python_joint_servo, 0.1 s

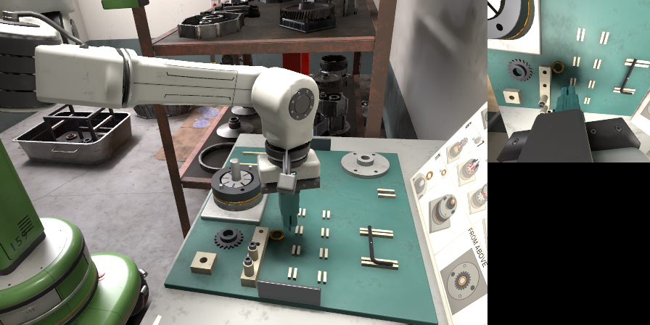R joints 61 97 -106 107 91 -73 -61, 835 -160 89, 0 -1 -100, 96 28 0, 2. Torso joints 356. Base. Camera 893 -651 507, -22 83 -52, 97 21 -8
arm.servo_j([1.069, 1.691, -1.855, 1.873, 1.595, -1.267, -1.069])
arm.gripper.move(0.002)
torso.move(0.356)
base.move(0.000, 0.000, 0.000)

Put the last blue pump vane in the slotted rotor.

arm.servo_j([1.105, 1.731, -1.825, 2.085, 1.591, -1.274, -1.070])
arm.gripper.move(0.001)
